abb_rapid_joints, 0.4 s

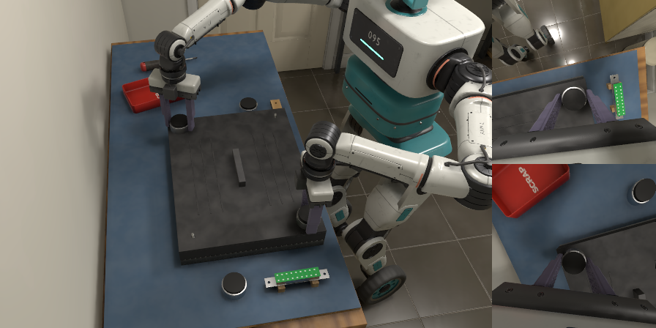R joints 103 10 -124 40 -57 80 154, 633 -178 90, 0 0 -100, -76 65 0, 57. L joints 93 53 -90 102 -88 91 -152, 466 263 90, 0 0 -100, 35 94 0, 63. Torso joints 364. Base. Camera 901 808 1020, -30 -61 -74, -90 43 1
T_ROB_R: MoveAbsJ [103.1,10.3,-124.2,40.4,-57.2,80.5,153.6], vmax, fine, tool0;
T_ROB_R: g_MoveTo 57.3;
T_ROB_L: MoveAbsJ [93.2,52.9,-90.4,101.6,-87.7,91.4,-151.7], vmax, fine, tool0;
T_ROB_L: g_MoveTo 62.9;
Set_torso [363.7];
Set_base [0.0,0.0,0.0];

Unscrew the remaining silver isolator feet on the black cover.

T_ROB_R: MoveAbsJ [103.5,10.1,-124.8,40.4,-56.5,80.7,161.9], vmax, fine, tool0;
T_ROB_R: g_MoveTo 53.2;
T_ROB_L: MoveAbsJ [93.9,52.9,-91.0,101.6,-87.3,91.4,-160.2], vmax, fine, tool0;
T_ROB_L: g_MoveTo 53.9;
Set_torso [361.9];
Set_base [0.0,-0.1,0.0];
